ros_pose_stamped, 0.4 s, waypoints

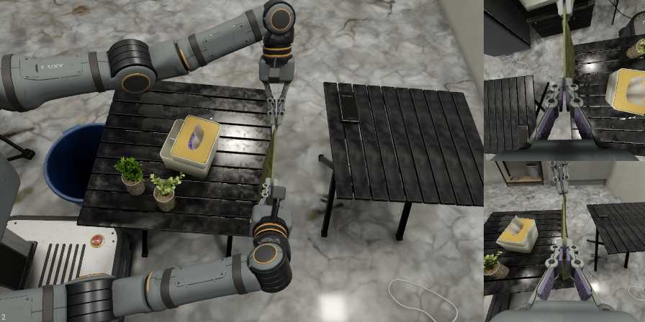R 669 101 760, 12 88 -45, 99 -14 0, 3. L 686 274 790, 11 -51 -85, -98 10 -18, 2. Camera 540 -233 1470, 8 49 -87, 100 -1 8
right_pose: {position: {x: 0.6691, y: 0.1012, z: 0.7599}, orientation: {x: -0.643, y: -0.558, z: -0.394, w: 0.346}}
right_gripper: {position: 0.0025}
left_pose: {position: {x: 0.6857, y: 0.2742, z: 0.7896}, orientation: {x: 0.629, y: -0.729, z: 0.236, w: 0.131}}
left_gripper: {position: 0.0022}

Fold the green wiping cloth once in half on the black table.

right_pose: {position: {x: 0.6405, y: 0.1033, z: 0.7215}, orientation: {x: -0.635, y: -0.550, z: -0.408, w: 0.358}}
right_gripper: {position: 0.0000}
left_pose: {position: {x: 0.6568, y: 0.2790, z: 0.7509}, orientation: {x: 0.628, y: -0.724, z: 0.255, w: 0.132}}
left_gripper: {position: 0.0000}
